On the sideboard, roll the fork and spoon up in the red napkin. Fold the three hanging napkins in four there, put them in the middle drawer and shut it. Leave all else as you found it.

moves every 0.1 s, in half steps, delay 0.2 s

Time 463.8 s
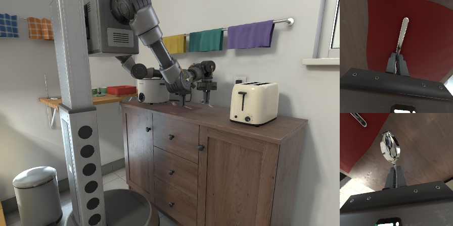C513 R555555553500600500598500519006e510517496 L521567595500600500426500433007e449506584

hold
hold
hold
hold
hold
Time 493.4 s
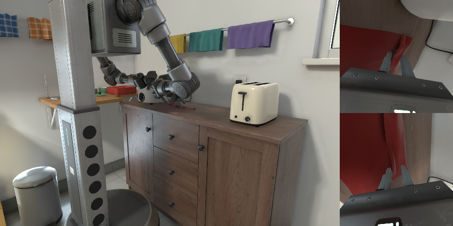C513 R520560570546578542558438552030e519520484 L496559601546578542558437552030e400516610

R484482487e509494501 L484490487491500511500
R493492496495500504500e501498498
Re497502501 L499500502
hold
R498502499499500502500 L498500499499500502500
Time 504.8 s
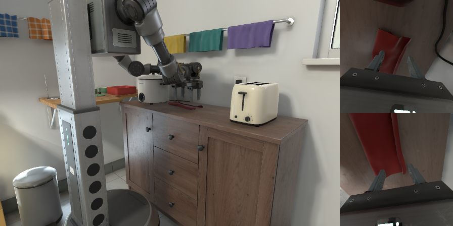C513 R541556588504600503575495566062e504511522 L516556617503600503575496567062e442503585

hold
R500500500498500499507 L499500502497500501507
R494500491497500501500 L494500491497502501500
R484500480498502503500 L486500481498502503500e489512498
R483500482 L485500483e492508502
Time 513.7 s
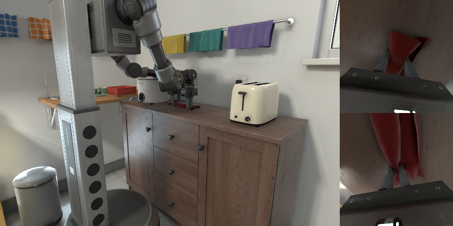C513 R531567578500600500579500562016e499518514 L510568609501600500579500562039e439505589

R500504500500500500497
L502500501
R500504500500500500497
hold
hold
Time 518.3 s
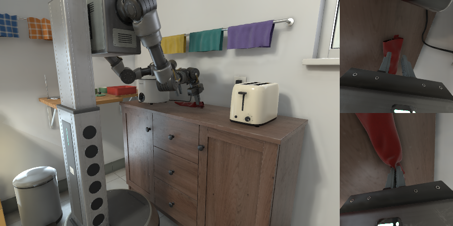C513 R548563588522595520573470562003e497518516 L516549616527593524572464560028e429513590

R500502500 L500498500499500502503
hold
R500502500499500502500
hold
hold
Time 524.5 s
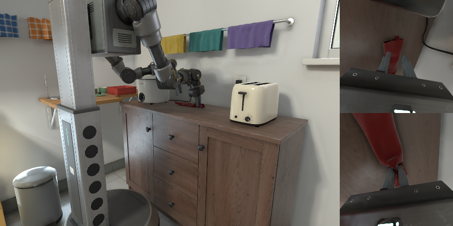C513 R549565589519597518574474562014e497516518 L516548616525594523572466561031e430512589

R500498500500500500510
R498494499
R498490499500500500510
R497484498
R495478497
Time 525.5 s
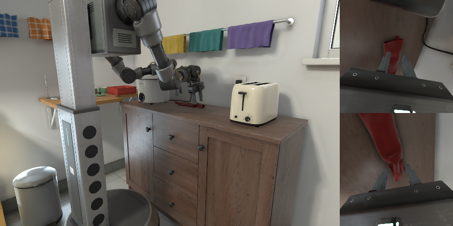C513 R548558587519597518574474562048e500517515 L516548616525594523572466561031e430512589

R510470459
R508478469
hold
hold
hold
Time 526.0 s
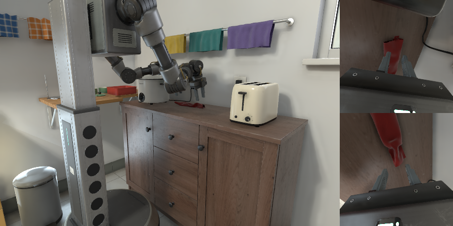C513 R550551578519596518574474562048e507519506 L516548616525594523572466561031e430512589

L483492496507514500500
L469484492514526500503
L463480487517530499500
L464480489519530500505
L466482490519530500500
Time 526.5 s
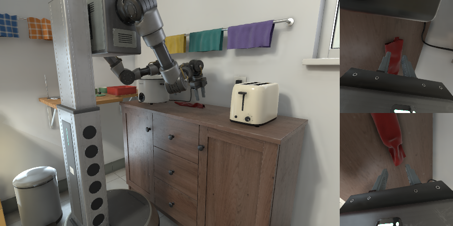C513 R550551578519597518574474562048e507519506 L513547615527593525577463552031e426515588

L469484492516530501500
L472484491516530501500
L473482490518530502504
L474484492518530502500
R499500502500500500506 L476484493517532499500
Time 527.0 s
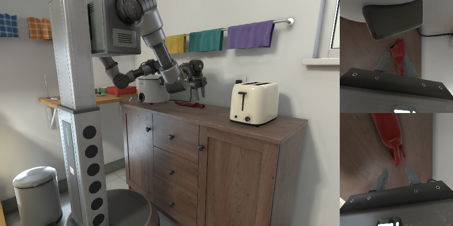C513 R550551578519597518574474562048e507519506 L503541612536588532588457518040e416522584

R493500514497500501500 L479484496519532500500e480512487
R486500529495498504510 L480484494521530502500e482508495
R481500536494496506500 L482482495523530501500e479508503
R481500536495496504504 L483484496523532501500e474508507
R481502533495498504500 L483484496523532501500e476508508
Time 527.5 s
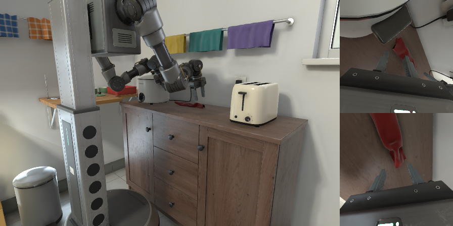C513 R549551581518597516574476563058e507517509 L498537610545582535589457487040e411525581

R485500531495498504504 L484484495522532500500e475506510
R486502529496496507500 L487484494522532500500e474504514
R486502529496496507504 L488484497523530501500e473500518
R485504526495496504500 L488484497523530501500e467500528
R486502524495498504504 L488484497522532500500e462498535
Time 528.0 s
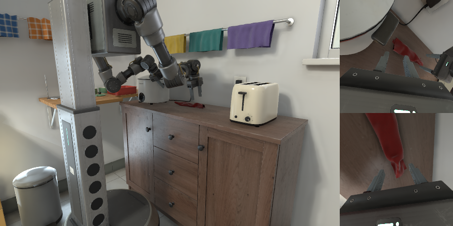C513 R544552589513599511573483566066e505513519 L493533609556574537580464453040e404527584

R486502522494498506500 L487486494522532500500e462490547
R487502520495496504504 L487486494523532501500e460476574
R489504517495496504500 L489486495523532501500e451454614
R490504515495496504500 L491488496522532500500e442434634
R490504515497498505500 L488490497522532500500e436430618
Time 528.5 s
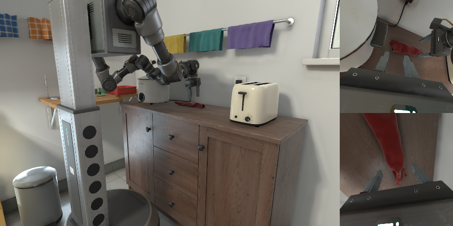C513 R540552596508599507571490569078e503507527 L490528608566567535563478425040e395525597

R490506512498500503500 L485490497520532499500e438446579
R488506511498500503500 L484490495514532497500e445464547
R489506509498500503503 L488490492508532496500e451474530
R493508510 L490488493506532494500e454476522
R493510510499500502503 L490490493506532494500e457478522
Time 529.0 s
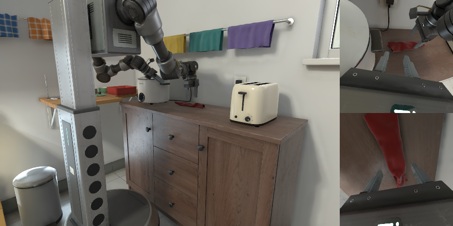C513 R537554600504600503571495571078e501504532 L486526606575561526538493408040e380510622

R492510509498500503500 L488492492506532494500
R494510508496500502500 L487494494506532494500
R496510507496500502500 L487494494506532494500
R495510504 L488496492503528495500
R499506502499500502500 L493498496502518497500
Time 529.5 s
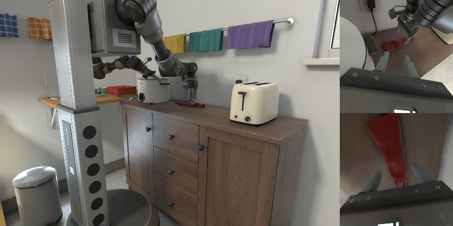C513 R536557602502600501571498571083e499500536 L483523605583556506509498400040e369504627

L497498498
hold
hold
R499516497e493498503
R499530497502500501497e492500504
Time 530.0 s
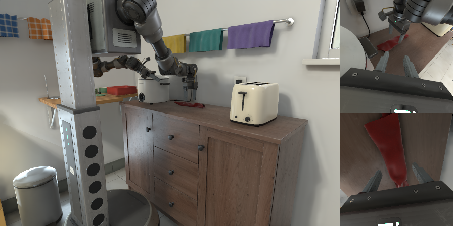C513 R535558603500600499571500571083e499499538 L482523604584554496495500400040e365502629

R499534497e493500503
R501530498
R501522498
R499514497
R498506499
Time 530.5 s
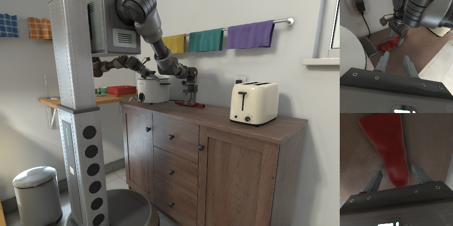C513 R535565602500600500571500571080e498498538 L482523604584554496495500400040e365502629

R500502500
R502500501500500500497
R501500498500500500487
R500500500
hold
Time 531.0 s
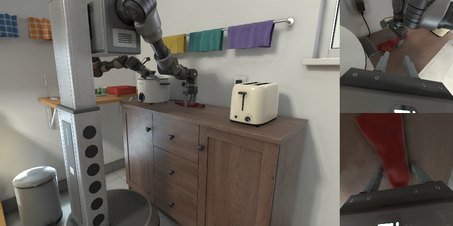C513 R535567602500600500571500571080e497498539 L482523604584554496495500400040e365502629

hold
hold
R501500498500500500490
hold
hold
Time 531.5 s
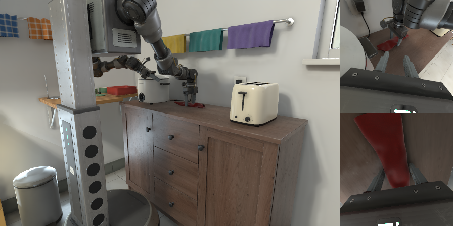C513 R535567602500600500571500571061e497498539 L482523604584554496495500400040e365502629

hold
R500500500500500500490
hold
R502498501
R502498501500500500497
R500500500
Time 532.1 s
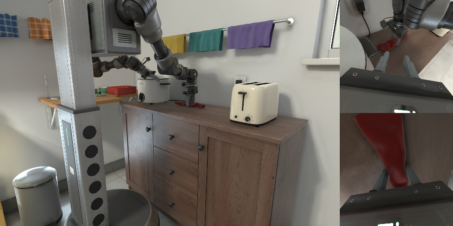C513 R535567602500600500571500571047e498498539 L482523604584554496495500400040e365502629

hold
R500500500500500500491
hold
hold
hold
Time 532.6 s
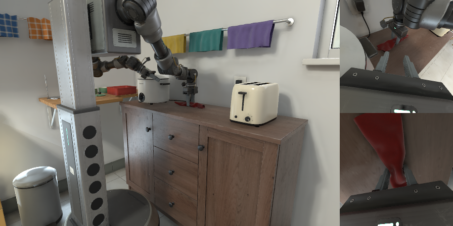C513 R535567602500600500571500571035e498498539 L482523604584554496495500400040e365502629

R500500500500500500490
hold
R500498500501500498497
hold
R500500500500500500500
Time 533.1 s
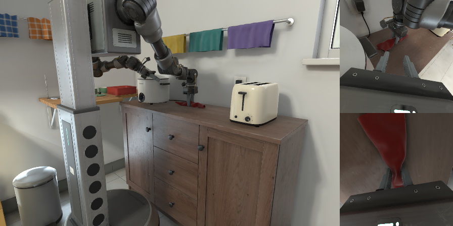C513 R535567602500600500571500571025e498498539 L482523604584554496495500400040e365502629

R500500500
R500500500500500500490
hold
R501500498500500500497
hold
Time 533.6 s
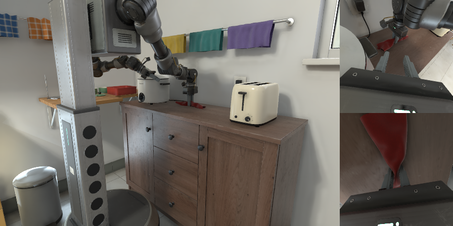C513 R535567602500600500571500571013e498498539 L482523604584554496495500400040e365502629

R498500499500500500494
R498500499500500500494
R500500500500500500495
R500500500500500500495
R500500500500500500495
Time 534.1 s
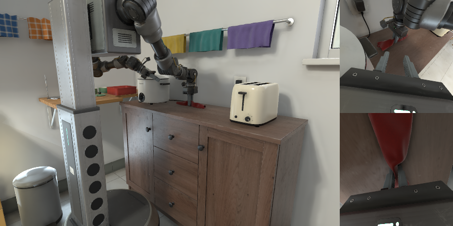C513 R535567602500600500571500571010e497498538 L482523604584554496495500400040e365502629

hold
hold
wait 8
R498494499
R498488499
R498484496
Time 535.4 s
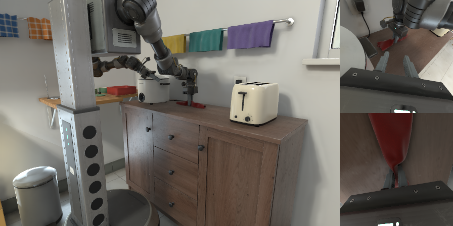C513 R535566602500600500571500571010e497498538 L482523604584554496495500400040e365502629

R496482495
R496480495
R496478495
R496478492501500498500
R494476491505502496500
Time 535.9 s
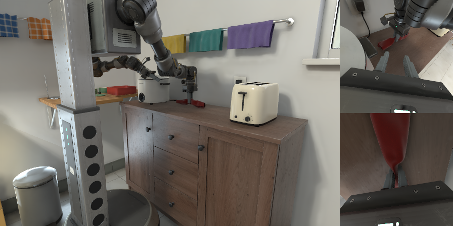C513 R535562601500600500571500571010e497500537 L482523604584554496495500400040e365502629

R491474489505502496500
R489474488505500496500
R489472488503500495500
R487470487503502495500
R487468484506502494500
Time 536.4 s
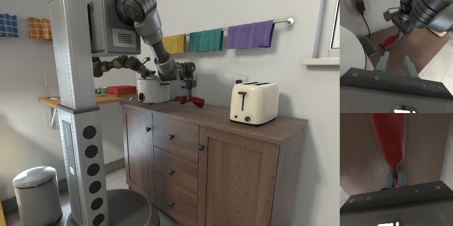C513 R532555599504600504571494570010e498506531 L482523604584554496495500400040e365502629

R486468481506500494500
R484464480505500496500
R485466483504500498500
R491480489
R496494495501500498500
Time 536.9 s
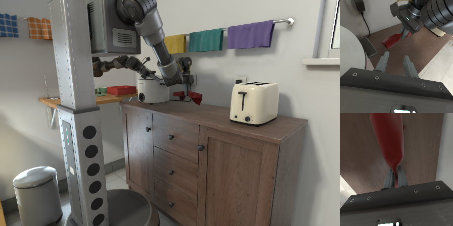C513 R528546594509599509571487569010e503511522 L482523604584554496495500400040e365502629

hold
hold
R500498500
hold
hold
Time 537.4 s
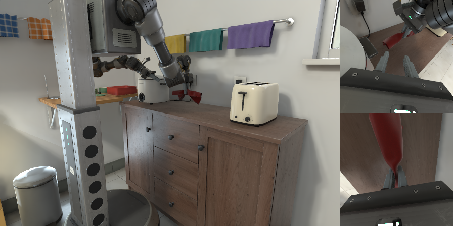C513 R528545593510599510571486569010e505511520 L482523604584554496495500400040e365502629

hold
hold
hold
hold
hold
hold
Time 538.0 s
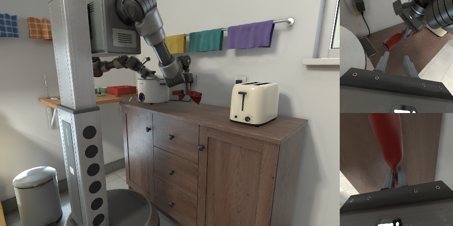C513 R528545593510599510571486569010e505511520 L482523604584554496495500400040e365502629

hold
hold
hold
hold
hold
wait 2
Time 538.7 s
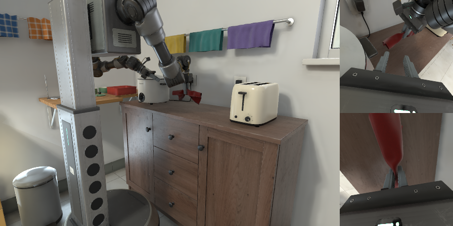C513 R528545593510599510571486569010e505511520 L482523604584554496495500400040e365502629

hold
hold
hold
hold
hold
hold
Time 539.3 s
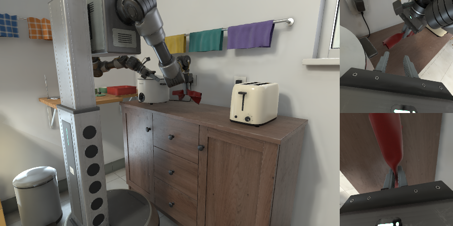C513 R528545593510599510571486569010e505511520 L482523604584554496495500400040e365502629

hold
hold
hold
hold
hold
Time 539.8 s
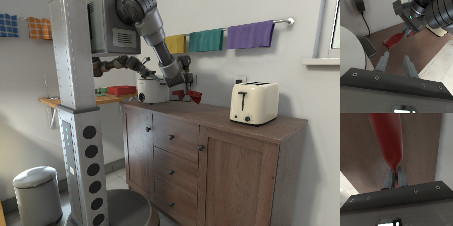C513 R528545593510599510571486569010e505511520 L482523604584554496495500400040e365502629

hold
hold
hold
hold
hold
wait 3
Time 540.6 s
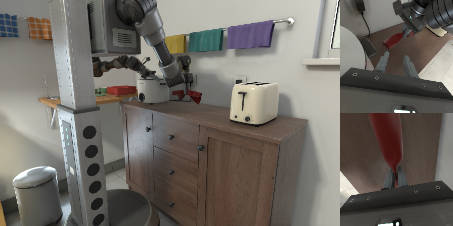C513 R528545593510599510571486569010e505511520 L482523604584554496495500400040e365502629

hold
hold
hold
hold
hold
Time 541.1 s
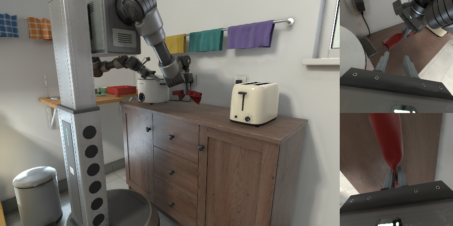C513 R528545593510599510571486569010e505511520 L482523604584554496495500400040e365502629

R493514496
R489528491502500497500
R489532491
R496526495505500496500
R502522501505500496500
R509516508506500494500
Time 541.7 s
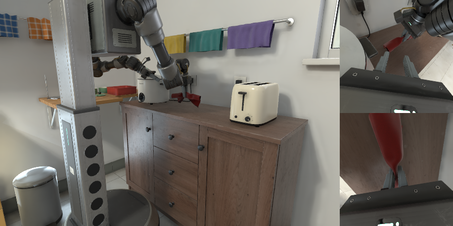C513 R526550592512599511571484569010e503514518 L482523604584554496495500400040e365502629

R518514517506500492500
R526510522506500492500
R531510525507502493500
R535508528507500493500
R533508526507500493500
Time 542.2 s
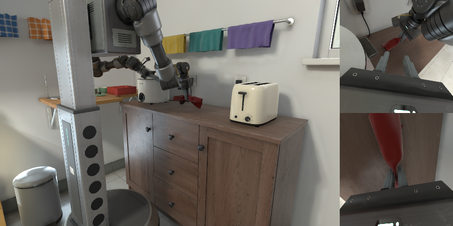C513 R530554596518597516570476568010e499515518 L482523604584554496495500400040e365502629

R531508525507500493500
R529508522509500489500
R527508520510500488500
R527510520512500486500
R524510521513500487500
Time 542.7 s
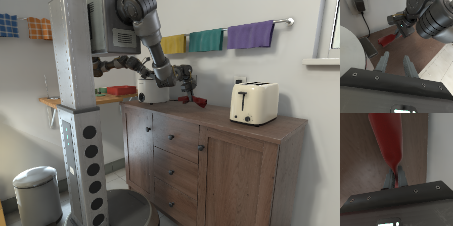C513 R539557602525594523567466566010e495514523 L482523604584554496495500400040e365502629

R523510520512500489500
R524508518510500488500
R522508517510500488500e500504493
R521508516513500487500
R519508515512500489500
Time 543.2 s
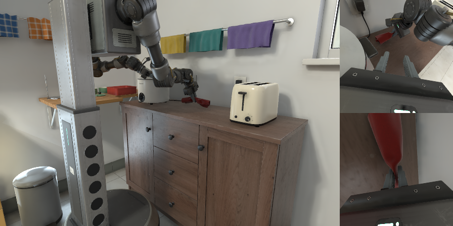C513 R545560608535588532563452561010e492514523 L482523604584554496495500400040e365502629

R517508514510500488500
R516506513510500488500 L500500500
R515506510510500488500
R515504510510500488500
R512504510509500489500
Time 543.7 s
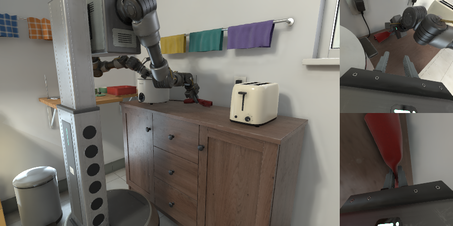C513 R550562612545580541557440556010e491515522 L482523604584554496495500400040e365502629

R511506509511500491500e507506490
R509504508511500491500e509508487
R507504504507500493500e507506490
R502500501
hold
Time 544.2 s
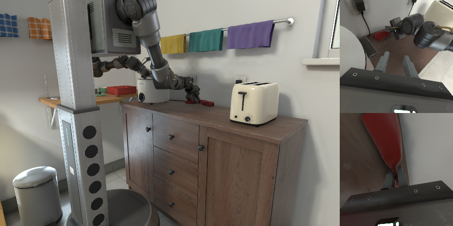C513 R553564615552571547551430550010e492516520 L482523604584554496495500400040e365502629

hold
hold
Re514500493
Re533500483
Re545498479
Re549496480
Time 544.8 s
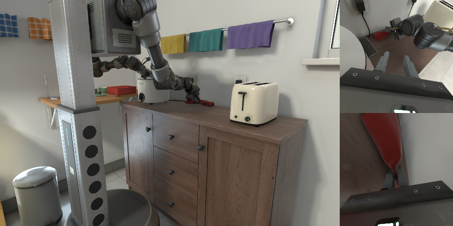C513 R553564615552571548550429550010e494517519 L482523604584554496495500400040e365502629

Re550492483
Re546490485
R497492498498498503500e542490487
R492482490496500507500e530494487
R488472485492500509500e515500488
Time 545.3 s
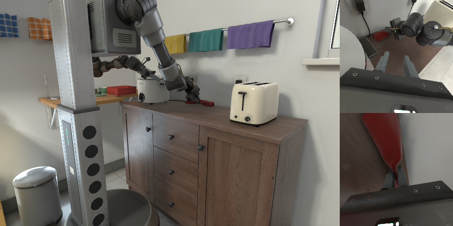C513 R554564615553570548550429549010e506515514 L482523604584554496495500400040e365502629

R485472478491500511500
R482474476491500511500
R482476473491500511500
R482480469492500509500
R479484462493500507500
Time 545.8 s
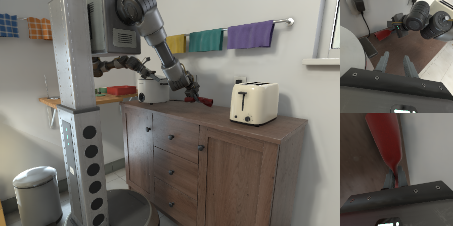C513 R550557609546578542556438555010e510516510 L482523604584554496495500400040e365502629

R474484456494500506500
R471484450496500507500
R469484441496500507500
R466486435494500506500
R464486431494500506500
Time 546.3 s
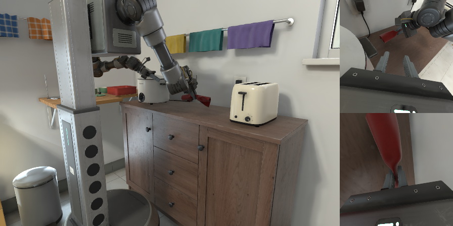C513 R544553599541583538560444558010e508520503 L482523604584554496495500400040e365502629

R464488428494500506500
R464490428494500506500
R462492427494500506500
R463494430496500507500
R465496434496500507500
